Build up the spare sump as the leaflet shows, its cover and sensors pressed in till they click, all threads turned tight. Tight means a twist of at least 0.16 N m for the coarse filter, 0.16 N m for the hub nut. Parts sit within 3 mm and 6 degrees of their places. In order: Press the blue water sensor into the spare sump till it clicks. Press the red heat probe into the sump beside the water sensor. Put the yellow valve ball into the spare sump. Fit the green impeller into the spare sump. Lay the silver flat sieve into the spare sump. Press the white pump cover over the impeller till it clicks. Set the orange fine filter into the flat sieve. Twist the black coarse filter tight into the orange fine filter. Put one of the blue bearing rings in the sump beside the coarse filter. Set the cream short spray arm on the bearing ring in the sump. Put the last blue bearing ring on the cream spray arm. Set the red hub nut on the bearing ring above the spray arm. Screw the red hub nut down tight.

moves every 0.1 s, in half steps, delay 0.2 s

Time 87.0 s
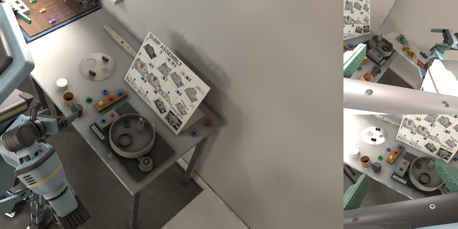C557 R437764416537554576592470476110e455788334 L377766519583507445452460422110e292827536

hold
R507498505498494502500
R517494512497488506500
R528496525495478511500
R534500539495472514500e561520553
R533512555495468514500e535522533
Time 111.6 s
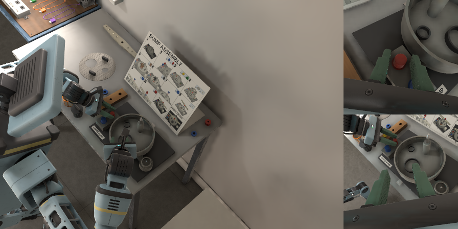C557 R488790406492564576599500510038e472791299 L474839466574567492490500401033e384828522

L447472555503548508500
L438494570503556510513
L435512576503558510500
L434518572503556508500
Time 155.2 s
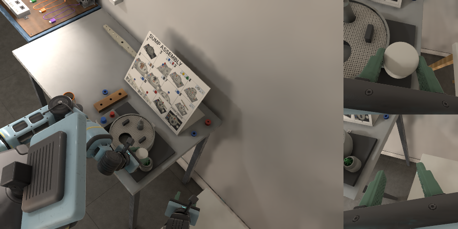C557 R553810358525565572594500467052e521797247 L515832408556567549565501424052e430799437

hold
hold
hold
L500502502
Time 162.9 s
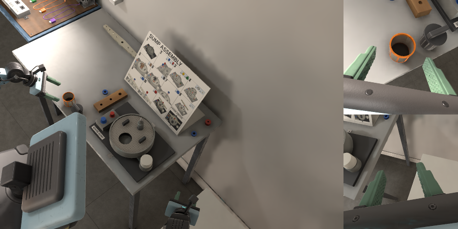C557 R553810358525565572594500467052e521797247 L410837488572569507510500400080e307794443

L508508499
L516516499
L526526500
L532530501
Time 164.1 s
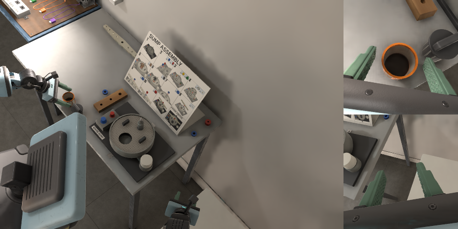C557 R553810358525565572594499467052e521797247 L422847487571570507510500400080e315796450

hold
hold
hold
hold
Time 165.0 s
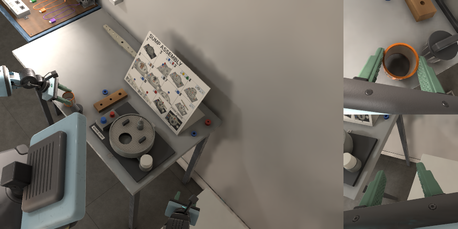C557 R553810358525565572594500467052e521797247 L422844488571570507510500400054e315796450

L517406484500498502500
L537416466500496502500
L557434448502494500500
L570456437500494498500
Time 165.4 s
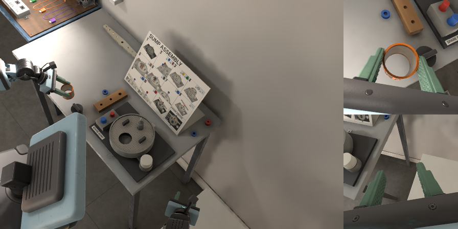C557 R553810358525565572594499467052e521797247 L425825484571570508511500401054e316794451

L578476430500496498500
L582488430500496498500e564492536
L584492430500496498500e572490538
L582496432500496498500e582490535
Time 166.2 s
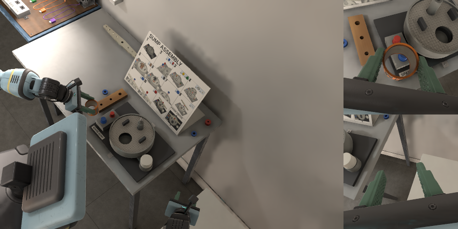C557 R553810358525565572594499467052e521797247 L459819456571570512516500401054e346792465

L585508438500496500500e613494508
L587514438500498498500e610494500
L587522446500498498500
L584532452500496500500
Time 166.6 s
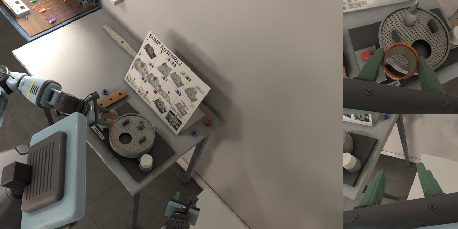C557 R553810358525565572594499467052e521797247 L480821440570570514519501402054e370791467

L567534466
L545530482500498498500
L520518494
hold
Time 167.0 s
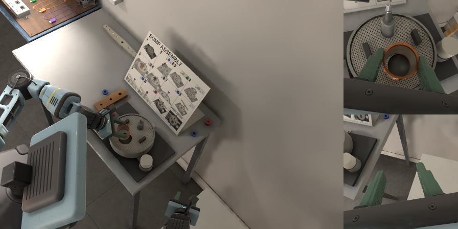C557 R553810358525565572594500467052e521797247 L492827435570570515521501402054e387795464

L500500500
hold
hold
L498504498
L498508496500500502500
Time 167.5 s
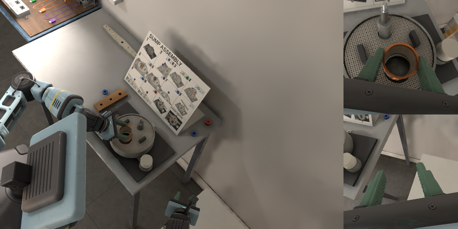C557 R553810358525565572594500467052e521797247 L493828434570569515521500402054e388795464

L498510496
L498510496
L498510496
L498510496502500500500
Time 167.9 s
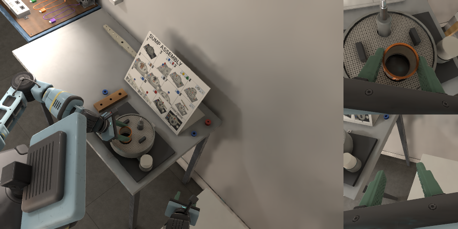C557 R553810358525565572594500467052e521797247 L492830434570570515521501402054e388796464

L500510498e502498500
L500510500
L500510500
L500512500
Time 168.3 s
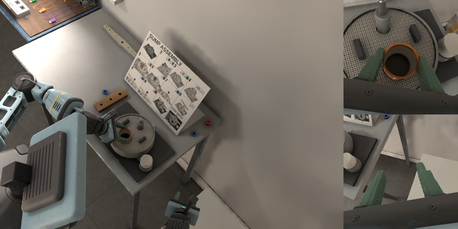C557 R553810358525565572594500467052e521797247 L492832433570570516521502402054e388796464

L500512500
L500510500
L500510500
L500512500
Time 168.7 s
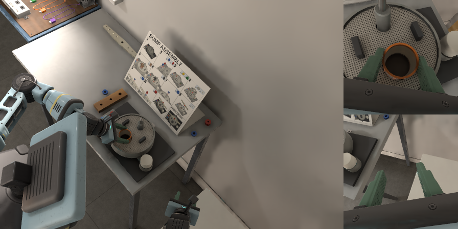C557 R553810358525565572594499467052e521797247 L492835433570570516521502402054e388798464

L500512500
L500512500
L500510500
L500510500
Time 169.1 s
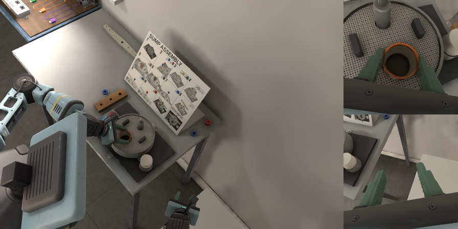C557 R553810358525565572594500467052e521797247 L492837433570570516521502402054e388799464

hold
L500500500
hold
hold
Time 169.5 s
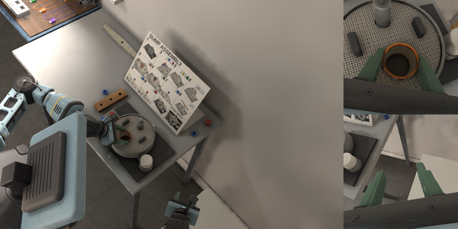C557 R553810358525565572594500467052e521797247 L492838433570570516521501402054e388800464

hold
hold
hold
L500500500500500500514
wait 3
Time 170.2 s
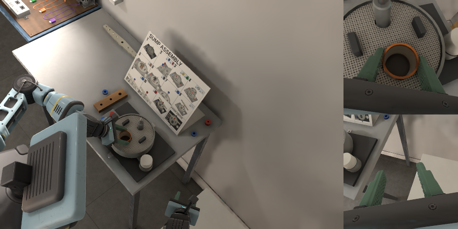C557 R553810358525565572594500467052e521797247 L492838433570570516521502402068e388800464

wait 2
L500482500
L496462502498496502500
L478446518497482508500
L457446534495468514500
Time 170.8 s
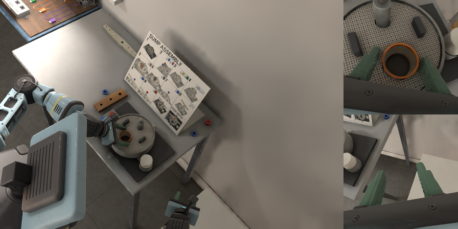C557 R553810358525565572594500467052e521797247 L492835433570570516521501402068e388798464

L440462550492454519500e490454501
L431484557486446523500
L425498559484440524500
L423504557482438522467
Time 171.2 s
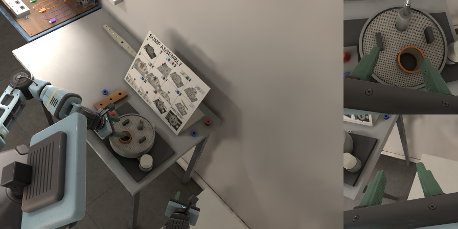C557 R553810358525565572594499467052e521797247 L480826443552580530550500414068e386790464

L423506553480436520500
L422506551478434518500
L424506547477434514500e474492504
L426504545477432512500
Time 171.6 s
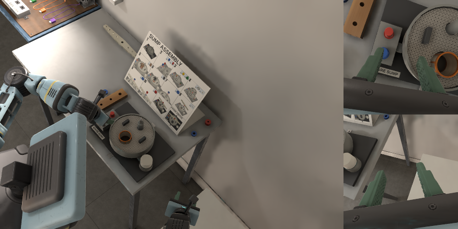C557 R553810358525565572594500467052e521797247 L466826453527590536580500441042e382788465

L429502541475430508500
L431502539474428504500
L433502536474428500500e454496504
L435500534476426496500e444486503
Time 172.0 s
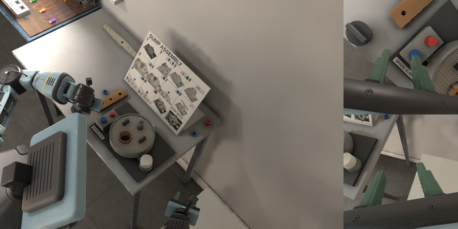C557 R553810358525565572594500467052e521797247 L448827463501597524600500495035e375789466

L438502530477426494500e442492501
L446506525479428492500
L462508520483440492500
L475510514487458493500
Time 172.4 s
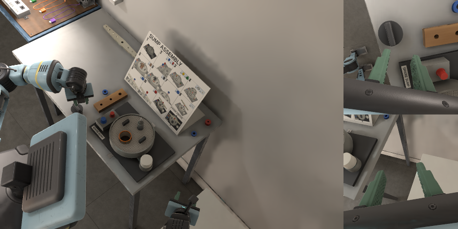C557 R553810358525565572594500467052e521797247 L435827469497600506588500548035e362788467

L489506507494478497500
L496502502
hold
hold
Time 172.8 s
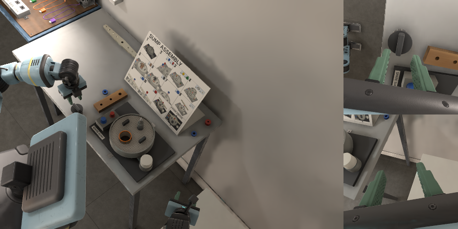C557 R553810358525565572594499467052e521797247 L432829471500600499576501565035e358789467

L500510500
L500524500500498500500
L500538500
L500544500500498500500
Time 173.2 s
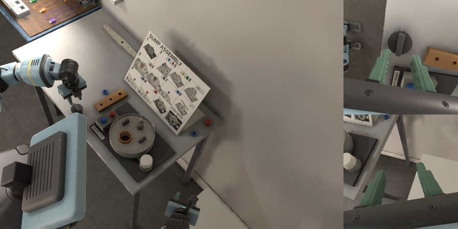C557 R553810358525565572594499467052e521797247 L432830471500600499576500564035e357790467

L502546498502496500500
L502546498
L500538498500498500500
L500526500
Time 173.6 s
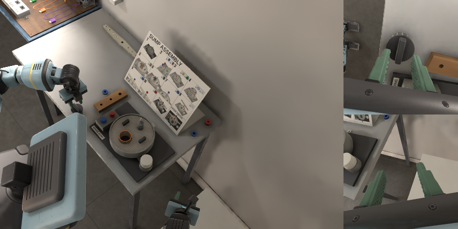C557 R553810358525565572594499467052e521797247 L432839471500600500575500567035e357794467

L500514500500498498500
hold
L500500500500500500500
L500498500500500500464
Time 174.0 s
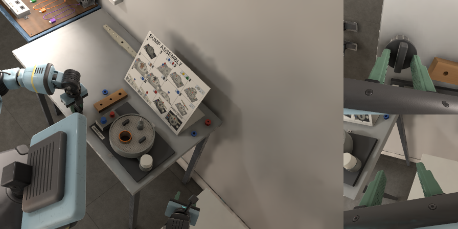C557 R553810358525565572594500467052e521797247 L432844471500600500574500567035e356795467

hold
hold
hold
hold
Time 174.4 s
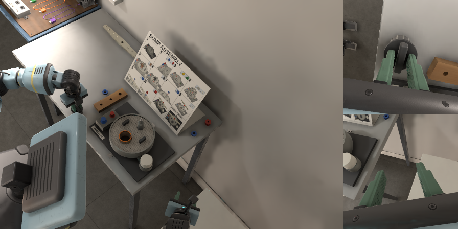C557 R553810358525565572594499467052e521797247 L432844471500600500574500567011e356795467

hold
L500482500
L504460498
L521436486500498500500e526468502
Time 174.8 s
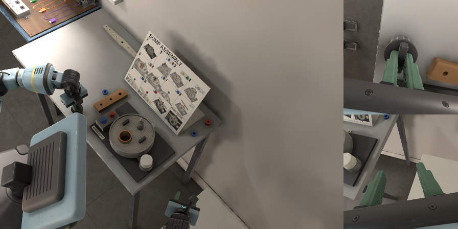C557 R553810358525565572594500467052e521797247 L432843471500600500574500567011e356795467

L541422470500496500500
L562426452500494500500
L575442443498494500500
L583452438498494500500
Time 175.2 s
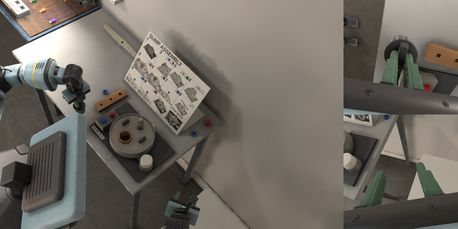C557 R553810358525565572594499467052e521797247 L440828465501600500572500569011e365788467

L587458438500494498500
L589464440500496498500e590462478
L593466439500496498500e590452470
L593472441e591462463
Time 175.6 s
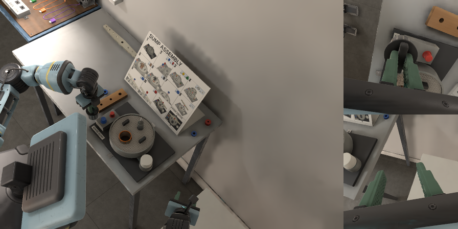C557 R553810358525565572594499467052e521797247 L458819452501600499569500572011e385782464

L595482441e594476457
L595496441500502500500
L591504445
L570516457500502500500
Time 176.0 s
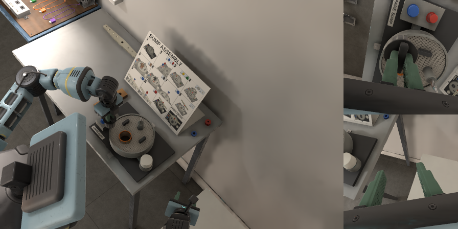C557 R553810358525565572594499467052e521797247 L479815440500600499569500573011e405776454

L547524469
L523518486502500500500
hold
L500500500
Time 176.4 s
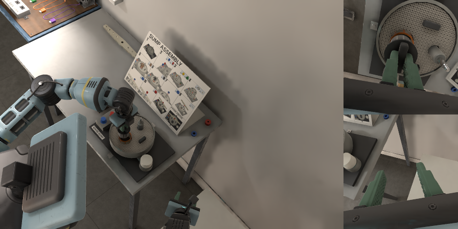C557 R553810358525565572594499467052e521797247 L490818433500600500569500572011e416777447

hold
L500500500
L502506502
L504514502
L504528502
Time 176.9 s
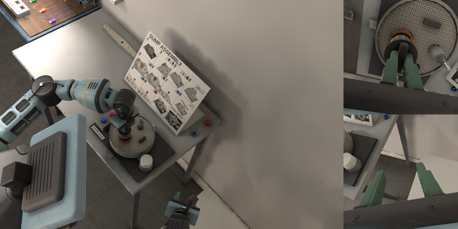C557 R553810358525565572594500467052e521797247 L491819433500600500569500572011e417777447

L502538502
L500542500
L500542500
L500532500
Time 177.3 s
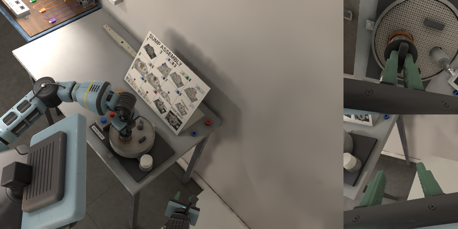C557 R553810358525565572594500467052e521797247 L491826433500600500569500572011e417781448

L500524500
L500514500
L500508500
L500504500
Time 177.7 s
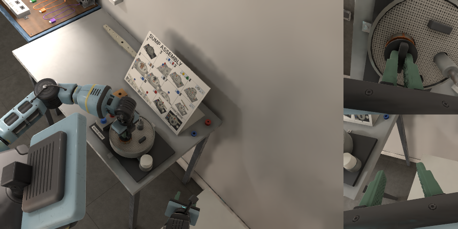C557 R553810358525565572594500467052e521797247 L491832433500600500569500572011e417784449

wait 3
L500504500
L500508500
hold
L500500500
hold
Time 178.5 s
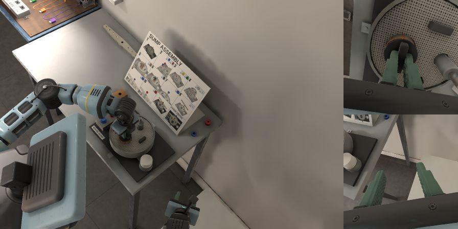C557 R553810358525565572594499467052e521797247 L491832433500600500569500572011e417784449

hold
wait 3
L500500500500544500500
L500500500500586500500
L500500500500604500500
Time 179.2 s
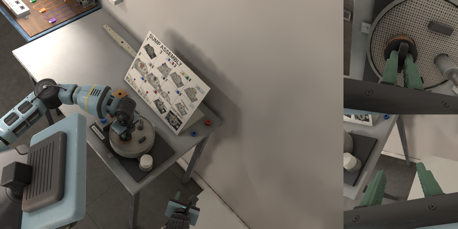C557 R553810358525565572594500467052e521797247 L491832433500600500571500570011e416784449

L502500500500606502500
L502500500500606502500
L502500500500606500500
L502500500500606500500
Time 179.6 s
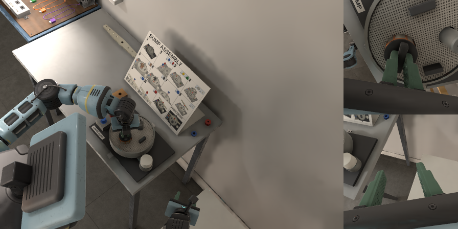C557 R553810358525565572594499467052e521797247 L491832433500600500600500492011e417786449

L502500500500606500500
L504500500500606500500
L504500500500606500500
L504500500500606500500
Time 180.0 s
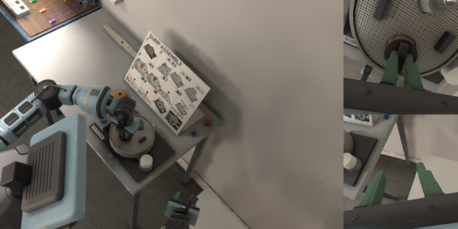C557 R553810358525565572594499467052e521797247 L490833433500600500572500431011e416787449

L504500500502604502500
L504500498502586502500
L504500498500570500500
L504500498500554500500
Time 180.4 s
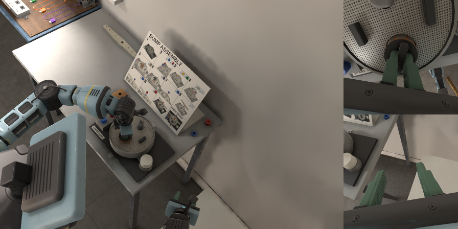C557 R553810358525565572594499467052e521797247 L490833433500600500505500400011e416787449

L504500498500542500500
L504500498500536500500
L504500498500536500500
L504500498500538500500
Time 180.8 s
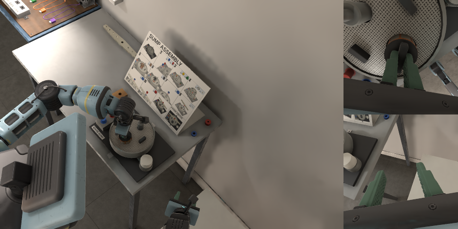C557 R553810358525565572594499467052e521797247 L490833434500600500465500406011e416788450

L504500496500536500500
L504500496500526500500
L504500496500518500500
L504500496500516500500
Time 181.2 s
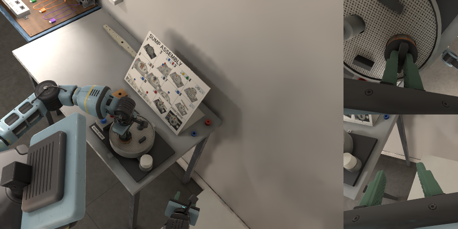C557 R553810358525565572594499467052e521797247 L490833434500600500446500416011e416788450

L500500500500500500500
hold
hold
hold
